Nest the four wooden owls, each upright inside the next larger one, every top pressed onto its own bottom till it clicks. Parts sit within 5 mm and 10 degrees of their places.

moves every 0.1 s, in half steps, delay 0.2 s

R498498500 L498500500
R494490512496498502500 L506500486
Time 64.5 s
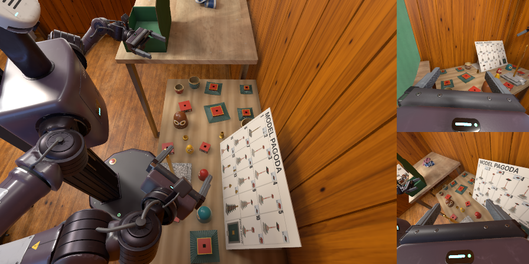C558 R495618300533550580580531448110e391597237 L454642447589507454454507412110e335670442

R489478532488496504500 L521498463
R486466552478492507500 L530498447
R482454567470490507500 L536498441
R480446573468488507500 L528500451502502500500
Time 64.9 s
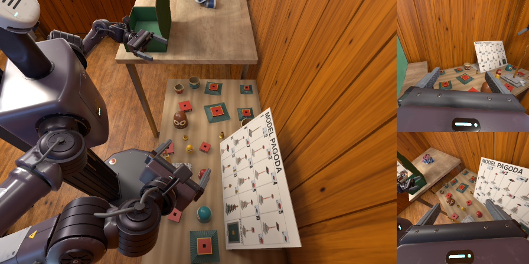C558 R494615304530556578580529448110e392595236 L457642441589507454454507412110e336671442

R480446573468486503500 L515502471508504504500
R482446571468484499500 L505502482514510508500
R480446569468484497500 L501502482522514511460
R480450567470484495500e528416561 L501502482527516515460
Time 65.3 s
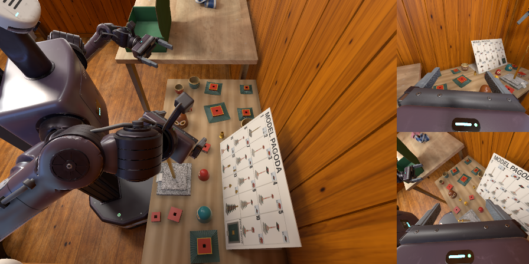C558 R490604320520574564584520450110e404581240 L463642432587511452451510413110e340672444

R484456565472484493500e532432559 L499502480527518519460
R488466554478486493500e532450549 L499500478525518521500
R489474542486490494500e527468535 L499498476525516521500
R491480530494496496500e527482519 L497494474525516523460
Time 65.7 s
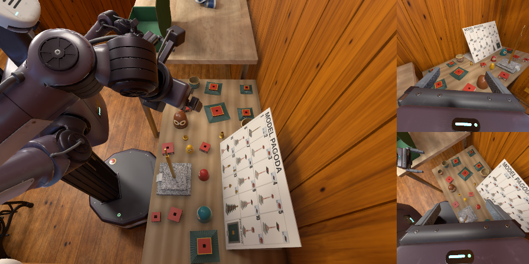C558 R487594334517587547590506457110e411562253 L464643428578531446439519423103e345663461

R491486524e528492509 L495492472523516525472
R495490516500500500500e522498505 L495492472521514525500
R496496506 L495490474519512525500
L493488474517510525500
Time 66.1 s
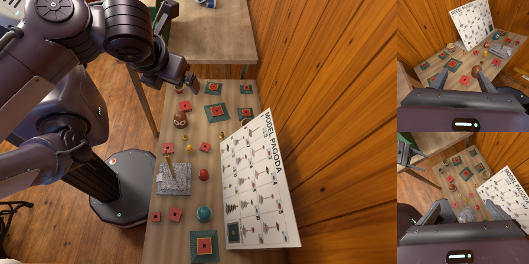C558 R485590342517589543591502459110e416557258 L464642423563554445427519434070e354641478

L491486470515508526500
L493486468513508524500
L495486468509506516500
R500500498 L497488470504502508500
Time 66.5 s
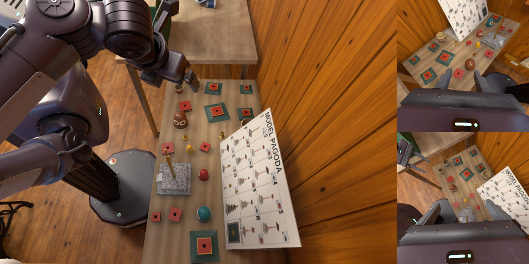C558 R485590342517589543591502459110e418557258 L462640417547572449420511442054e359604484

L499488472
L499490476
hold
hold
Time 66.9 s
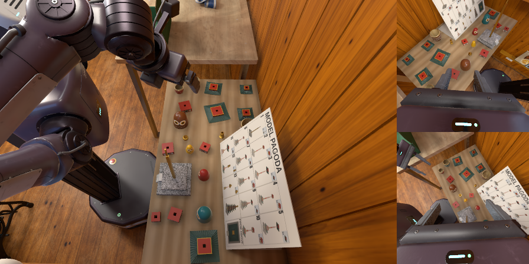C558 R485590342517589543591502459110e418557258 L462637411542576450418508443054e364587480

hold
hold
hold
hold
R496498496 L498498498
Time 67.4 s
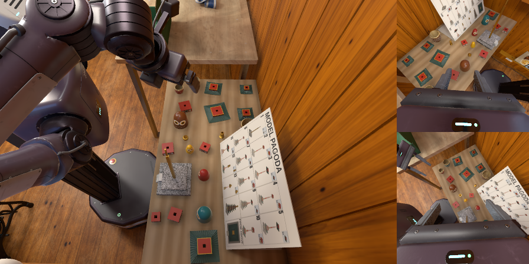C558 R485590342517589543591502459110e418557258 L462637410542576450418508443054e364586479

hold
hold
hold
B500498497
B498492486
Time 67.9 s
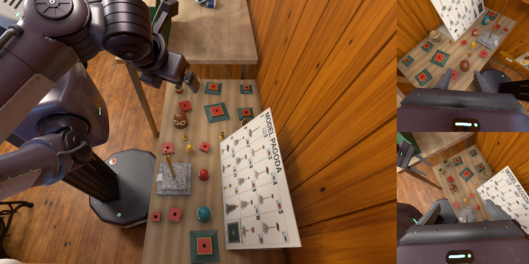C558 R485590342517589543591502459110e417557258 L462637410542576450418508443054e364586479

B495484470
B492476455
B490469443
B488465436
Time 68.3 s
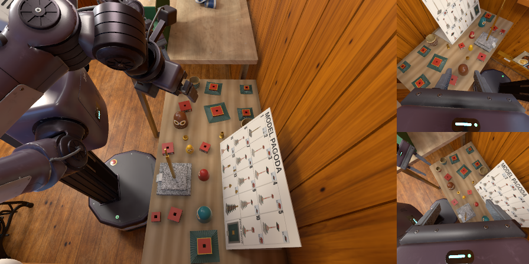C558 R484590332520589541589502454110e413557253 L466637401539576447415508448054e370586476

B488463433
B488464434
B489468439
B491474449
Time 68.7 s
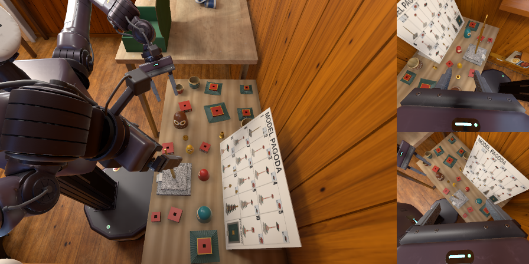C558 R478590293528589537578502437110e393558233 L473637365528576441406508466054e393586460

B494480463
B496488479
hold
hold
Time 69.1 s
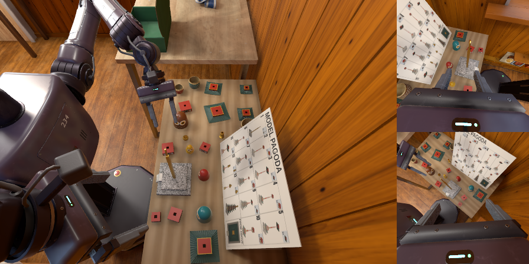C558 R468590268533588533568502427110e374558219 L473637340519576438402508480054e409586444

hold
hold
hold
hold
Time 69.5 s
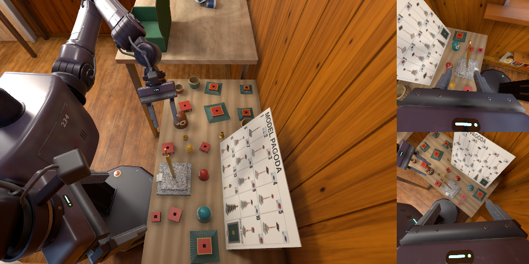C558 R468590270533589532568502427110e373557218 L474637341519576438402508480054e410586443

hold
hold
hold
L502514506502492502500
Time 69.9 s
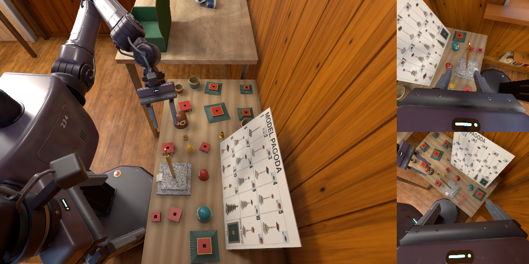C558 R468590268533589533568502427110e372557218 L473637340519576438402508480054e410586443

L506530510506484502500
L512546514510478504500
L519556515510472506500
L521560517510468508500
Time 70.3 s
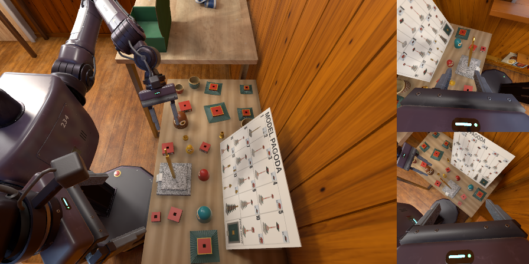C558 R468590269533589533568502427110e372557218 L475642342523578442404508472054e411585443

L519560519510468508500
L517560519510468508500
L515560518510468508500
L511560518508468510500
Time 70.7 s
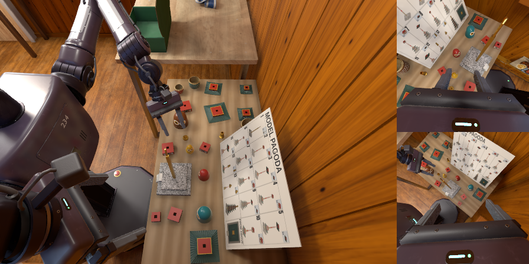C558 R468590269533589533568502427110e372557218 L480655345530584454413505451054e416580438

L505560518506468510500
L503562518506468510500
L499560516506468510500
L496554514506472510500
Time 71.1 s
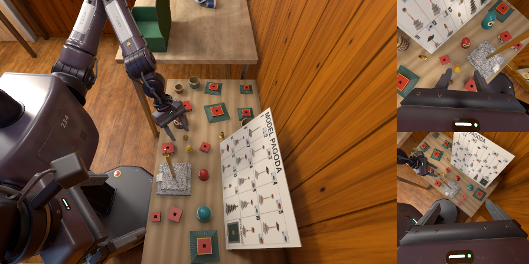C558 R468590269533589533568502426110e372557218 L482669349533589468427502432054e425575432

L494548514504476510500
L494538512502482506500e530514491
L494530510500490502500e520526505
L494526510e514530512
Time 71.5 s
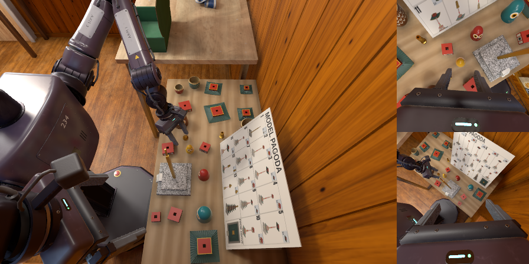C558 R468590268533589533568502426110e372557218 L482681353532592478442500418054e434574425

L494524510e510528512
L496514504e506518506
Le504506500
L498498500
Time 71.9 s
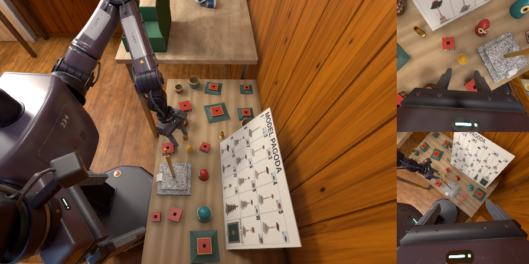C558 R468590269533589533568502427110e372557218 L481687355532592479445500417054e438579427

hold
hold
hold
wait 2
L516512487
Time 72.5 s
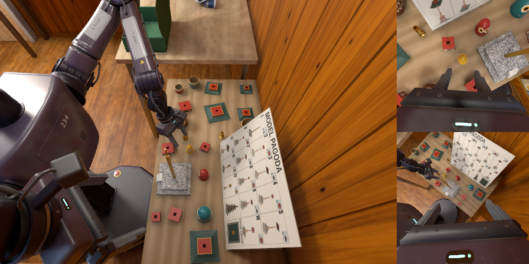C558 R468590269533589533568502427110e372557218 L481687354532592479445500417054e438580427

L533526477
L539538477
L535540479
L523534483500500500500
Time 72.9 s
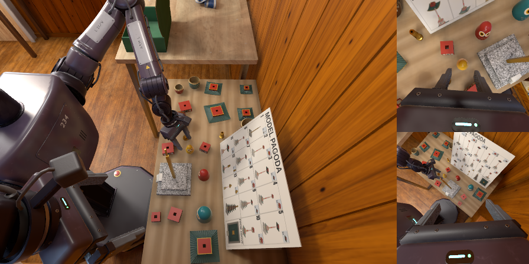C558 R468590269533589533568502426110e372557218 L486691351532592479445500417054e443580423

L514526490
L506514496
hold
hold
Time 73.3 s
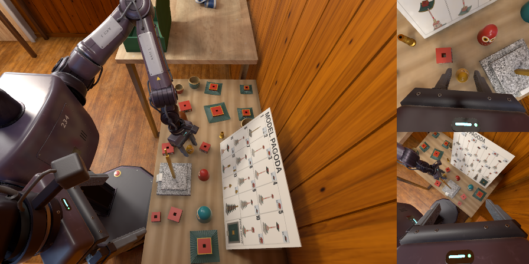C558 R468590269533589533568502427110e372557218 L491698348532593479445500417054e451584417

L498498500500500500466
L498498500
hold
hold
hold
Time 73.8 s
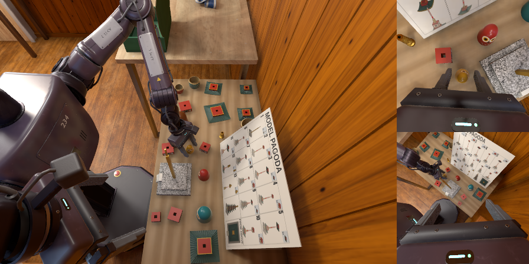C558 R468590269533589533568502427110e372557218 L491698348532593479445500417050e451584416

hold
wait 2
L498472500
L498448502500498500500
L498438514500494500500
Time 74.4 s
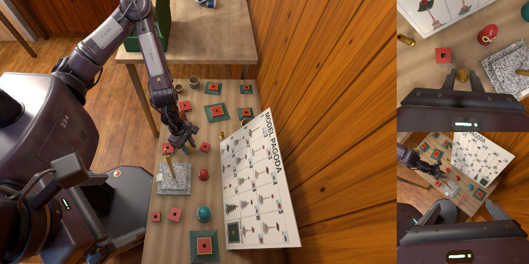C558 R468590269533589533568502427110e372557218 L491698348532593479445500417033e451584416

L501436528500488500500e457480529
L504432552500480500500e443486544
L505430576502474500500e430492554
L503432590502472500500
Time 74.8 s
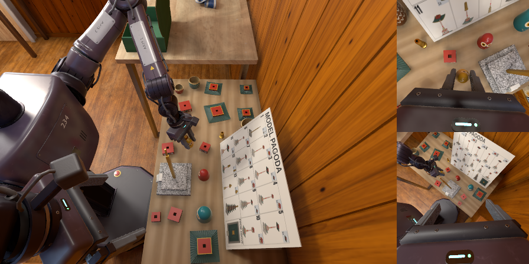C558 R468590268533589533568502427110e372558218 L491686351533592480449500414033e443579421

L501436594500472500500
L499440596500472502500
L495448600502472502500
L491454602502472500500
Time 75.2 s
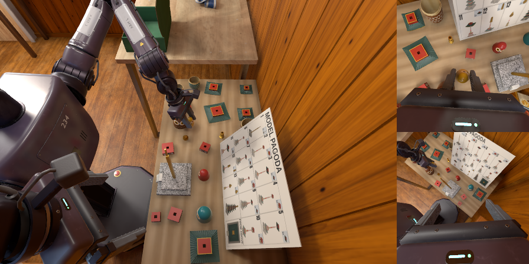C558 R468590269533589533568502427110e372558218 L492671369536592487467500406033e426579434

L487460602502472500500
L483472597502474500500e449554532
L481482587502478500500e461564525
L480488575502480500500e473574521
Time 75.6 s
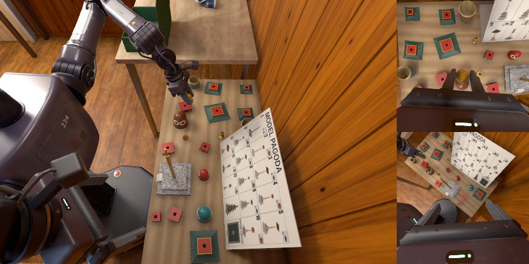C558 R468590269533589533568502427110e372558218 L491661391538592495487499401033e411590444

L482496555502486500500e478542509
L483502539502490500500e472498501
L481504535502490500500e464476497
L483504533502490500500e464470495
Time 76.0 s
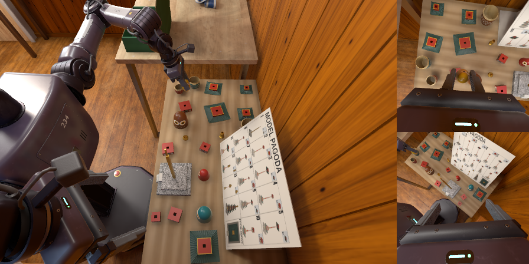C558 R468590269533589533568502427110e372558218 L487658406538592500501499400033e403604449

L483504533500492500500
L483506533500492500500
L470520547500484500500
L452542564500476500500
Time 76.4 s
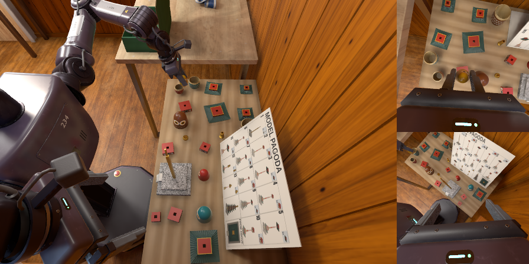C558 R468590269533589533568502427110e372558218 L484659414538593503508500400033e395597448

L440558564500474498500
L434568554500472498500
L435574542500474500500
L441572532500478502500
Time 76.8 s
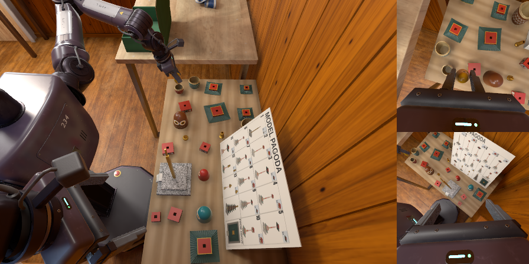C558 R468590269533589533568502427110e372557218 L475668426537592509523500403033e381589444

L457554523500486500500
L470534515
L482516507
hold
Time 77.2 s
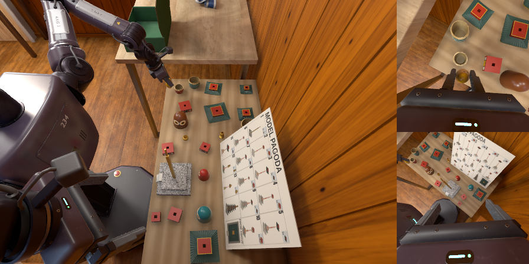C558 R468590269533589533568502427110e373557218 L463683434535592515539500408033e374586440

hold
hold
hold
hold
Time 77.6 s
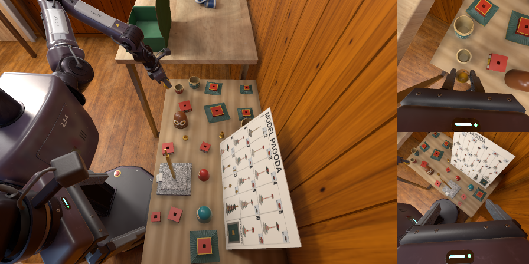C558 R468590269533589533568502427110e373557218 L461685435535592515539500408033e373585439

hold
L498498496
hold
hold
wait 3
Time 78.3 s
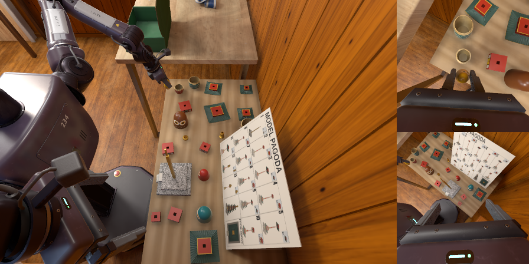C558 R468590269533589533568502427110e373557218 L461685435535592515539500408033e373585439

hold
L520498507
L543498519
L553500522502500502500
L553506522
L533522515
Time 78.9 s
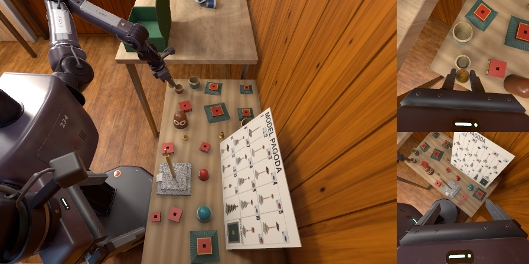C558 R468590269533589533568502427110e373557218 L467685437535592515539500408033e377587442

L512536508
L500534502
L498524498
hold
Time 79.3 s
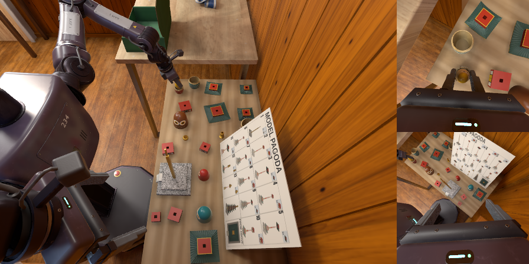C558 R468590269533589533568502427110e372557218 L474691440535593515539501408033e385592446

L498502498
hold
hold
L498498498500500500512
hold
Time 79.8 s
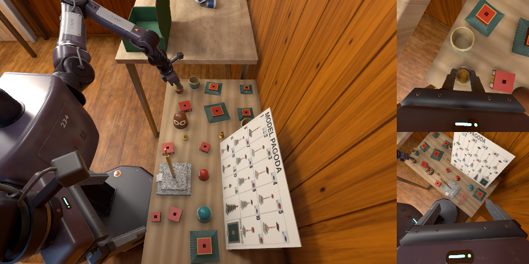C558 R468590269533589533568502427110e372557218 L474694440535592515539501408033e386593446

hold
hold
hold
hold
hold
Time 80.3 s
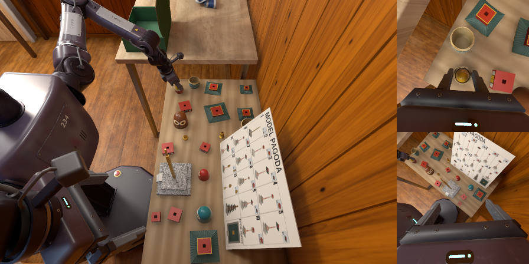C558 R468590269533589533568502427110e372557218 L474694440535593515539501408045e386593446

hold
hold
L492476496
L486458488500502500521
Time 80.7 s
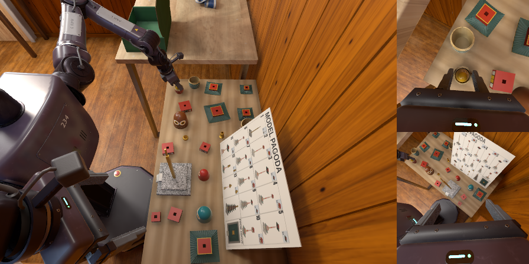C558 R468590269533589533568502427110e372557218 L474694440535593515539501408045e386593446

L491454466502510500500
L502458444502520498500
L517468421500528498500
L527482403500532500500
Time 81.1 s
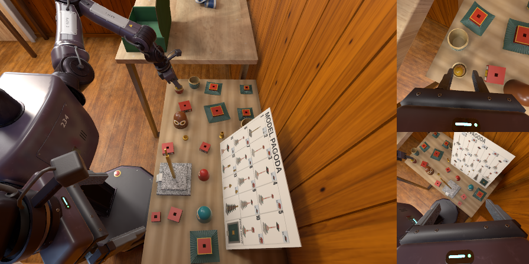C558 R467590269533589533568502427110e372557218 L473686435536592514534501406045e383591445

L531492397500534500500
L531494399500536498500
L529496401500536496500
L527500401500536498500
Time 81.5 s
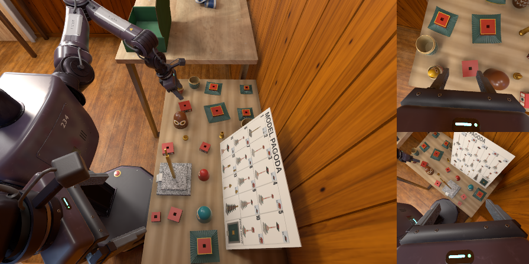C558 R468590269533589533568502427110e373557218 L479682415539592505510501400066e389596447

L525502405498536498500
L525504407498536498500
L525506411500536498500
L523506411500536498500e575578480
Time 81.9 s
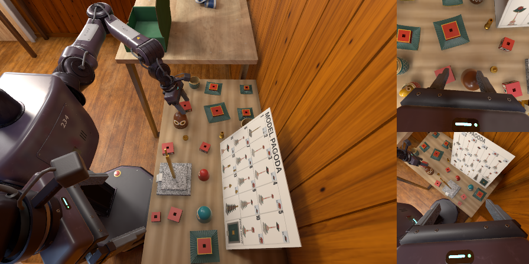C558 R468590269533589533568502427110e372557218 L485683394540591493482501402066e403611450

L521506413498536498500e569560474
L519506415498536498500e565542472
L517506417498534498500e561528472
L519506419498534496500e559518468
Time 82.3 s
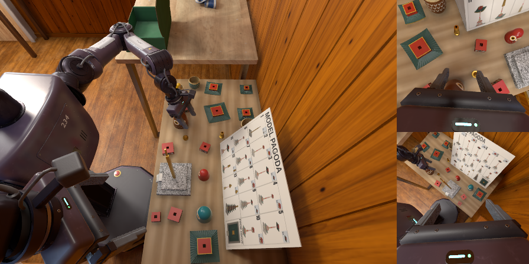C558 R468590269533589533568502427110e372558218 L490684374538591482456500410066e419628446

L517508421498536498500e557510468
L515508423498536498500e557504464
L516506425498536498500e553510464
L514506428498536498500e551516458
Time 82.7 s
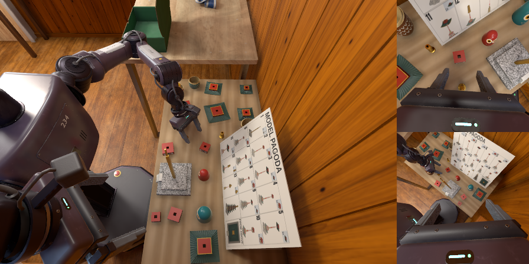C558 R468590269533589533568502426110e372557218 L495686357532590471433500426066e433632439

L512506430498534498500
L512506434498532498500e545508459
L510504446498524498500e539494465
L507502458498514500500e529494473
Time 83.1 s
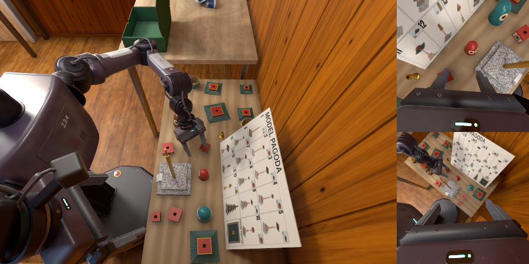C558 R468590269533589533568502426110e372557218 L498688341524589462416500446066e444635431

L505502466500506500500
L503502472
L501500484
L500498496
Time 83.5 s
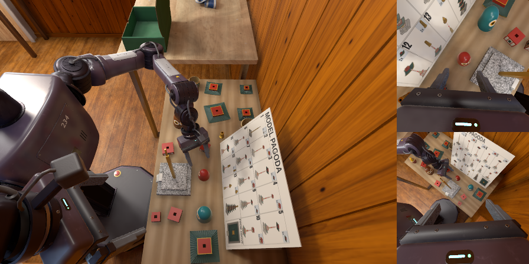C558 R468590269533589533568502426110e372557218 L500689331521589460411500455066e451634424

hold
hold
hold
hold
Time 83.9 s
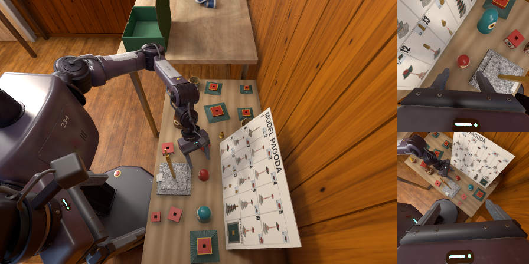C558 R468590269533589533568502427110e372558218 L501689330521589460411500455066e452635422

L498500502
hold
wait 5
L507516482
L517534465
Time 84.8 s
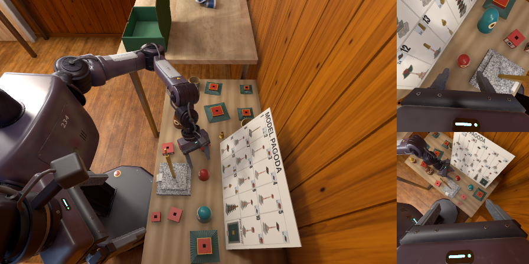C558 R468590269533589533568502427110e372557218 L501689330521589460411500455066e452635423

L517544461
L515546465
L511540476
L506528486
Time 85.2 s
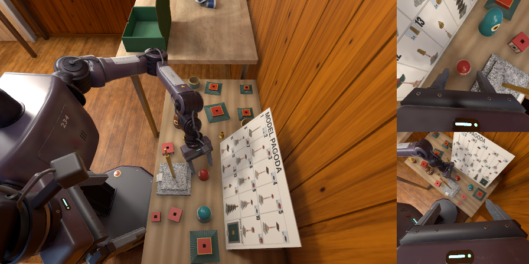C558 R468590269533589533568502427110e372557218 L504696324520589460411500455066e455638417

L500516494
hold
hold
L498498500498502500465
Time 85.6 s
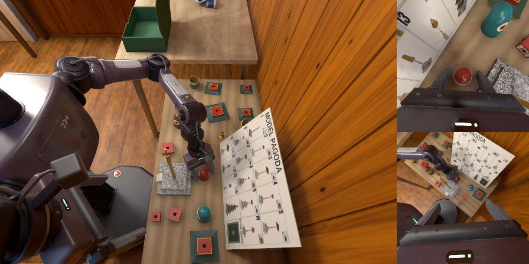C558 R468590268533589533568502427110e372558218 L505703320521589460411500455066e456641413

hold
L500498502500500500500
hold
hold
